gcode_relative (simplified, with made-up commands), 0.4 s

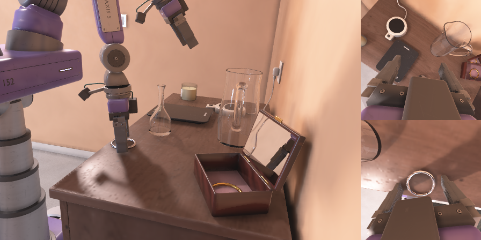R 369 16 15, 8 3 -100, 39 -92 0, 94. L 488 219 275, 52 24 -82, 42 -91 0, 94. Camera 681 -634 324, -22 92 -32, 97 25 6

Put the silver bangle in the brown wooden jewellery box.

T1 G91 G1 X0.4 Y0.1 Z-1.8 A0.1 B0.1 C0.0 S63.8
